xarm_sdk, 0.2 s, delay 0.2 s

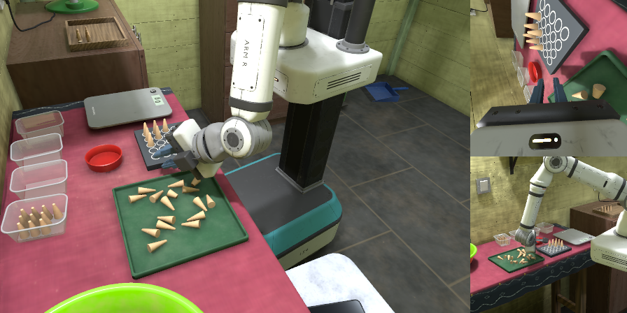R 513 187 53, 39 -73 -56, -36 44 -82, 18. Base. Camera 715 721 506, -46 -64 -62, -83 56 4
arm.set_servo_cartesian([513.5, 186.8, 53.2, -124.4, -4.8, -148.1])
arm.set_gripper_position(142)
base.move(0.0, 0.0, 0.0)

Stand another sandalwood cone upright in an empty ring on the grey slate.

arm.set_servo_cartesian([528.5, 226.6, 52.7, -130.4, 28.1, -179.2])
base.move(-0.1, 0.0, 0.0)
